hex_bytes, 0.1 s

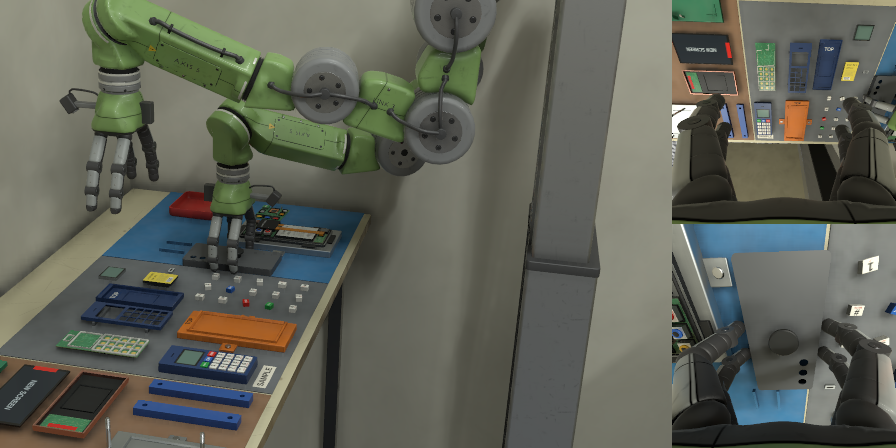R -163 739 1706, 0 100 0, -20 0 -98, 84, tips 18 -51 147, 18 49 147, -18 49 147, -18 -50 147. L -297 506 1408, 0 100 0, 20 0 98, 126, tips 18 74 147, 18 -74 147, -18 -74 147, -18 74 147. Base. Camera 1616, 1 37 93, 100 -4 0

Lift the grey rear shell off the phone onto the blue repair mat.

8027FC7C3800800800492800800800800800800800800800800810802800800800800800800000800800800800800800800800800800800800800800800
